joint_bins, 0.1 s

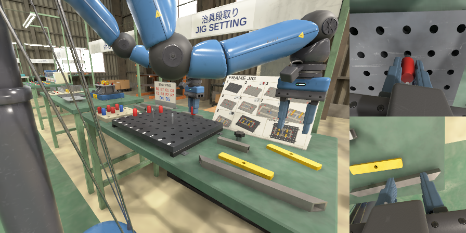R joints 42 12 95 0 -107 -42, 397 -501 161, 0 0 -100, 0 -100 0, 42. L joints -31 33 51 0 -84 20, 541 -67 98, -1 0 -100, -21 -98 0, 23. Torso joints 831. Base. Camera -103 -557 306, 69 66 -29, 69 -72 0

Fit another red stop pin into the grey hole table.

128 128 128 128 128 128 116 128 129 125 128 130 128 0 128 128 128 128
